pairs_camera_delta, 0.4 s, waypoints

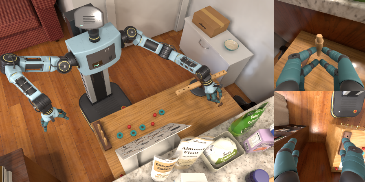R -463 173 1254, -2 54 84, 83 -46 31, 112, tips 19 -66 131, 19 66 131, -19 66 131, -19 -66 131. L 517 57 1426, 52 78 36, -64 63 -43, 11, tips 18 13 131, 19 -14 131, -19 -9 129, -19 7 129. Base. Camera 2087, 2 -54 -84

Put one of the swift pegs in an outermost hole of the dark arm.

R: position x=+0 y=+0 z=+0 | L: position x=+31 y=-17 z=+20 rotation rx=+0.1 ry=-2.6 rz=-4.9 grip=-11 thumb thumb_x=+0 thumb_y=-2 thumb_z=-1 index index_x=+0 index_y=+3 index_z=-1 middle middle_x=+0 middle_y=-3 middle_z=+1 ring ring_x=+0 ring_y=+3 ring_z=+1 | base forward=+0 left=+0 turn_left=+0.0
